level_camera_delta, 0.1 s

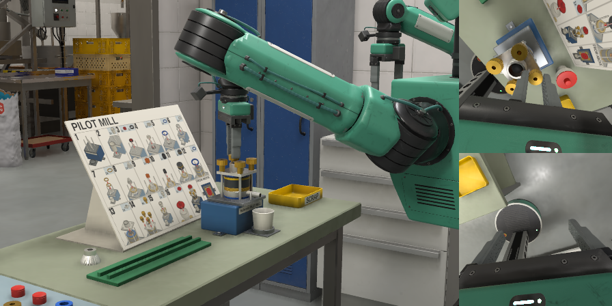R 440 136 1861, 0 100 0, 69 0 72, 110. L 10 266 1542, 0 100 0, -28 0 96, 24. Camera 440, 0 17 99, 100 0 0

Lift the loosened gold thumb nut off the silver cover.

R500500500500500500500 L500496499500478500476
